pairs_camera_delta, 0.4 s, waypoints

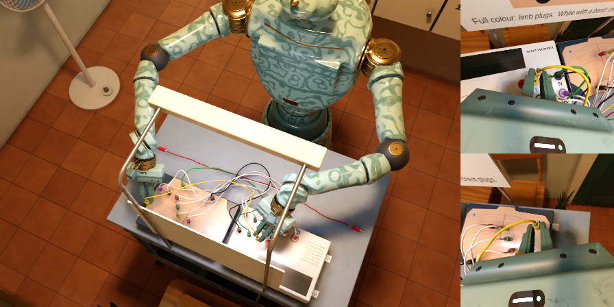R -268 147 1392, -3 91 42, -99 -7 9, 12. L 90 250 1309, -44 73 53, -66 -66 36, 12. Base. Camera 1429, -5 -42 -91

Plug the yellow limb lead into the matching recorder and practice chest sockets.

R: position x=+1 y=+35 z=+12 rotation rx=-0.3 ry=+0.0 rz=+0.2 grip=-12 | L: position x=+5 y=+0 z=+25 rotation rx=-0.1 ry=+0.1 rz=+0.0 grip=-12 | base forward=+0 left=+0 turn_left=+0.0
